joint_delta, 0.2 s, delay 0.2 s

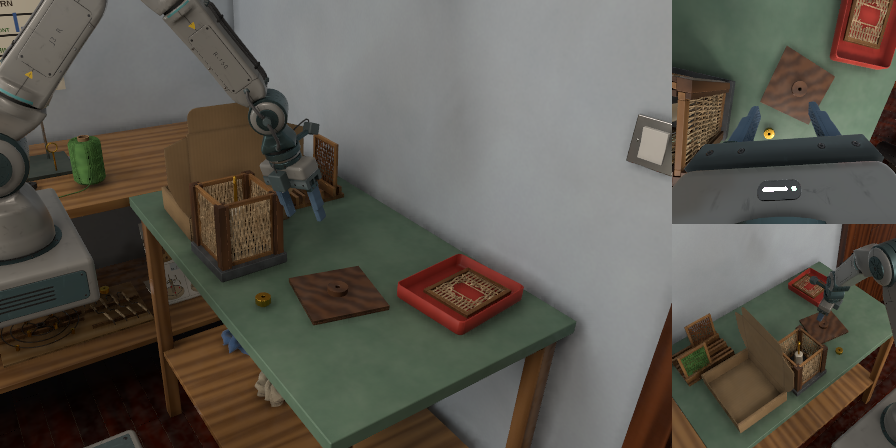R joints 8 31 -10 112 18 19 -53, 577 -145 185, 30 -8 -95, 34 -92 18, 70. Torso joints 599. Base. Camera 24 -1081 720, 50 74 -46, 84 -55 3

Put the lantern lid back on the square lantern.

R548589510426579499574500
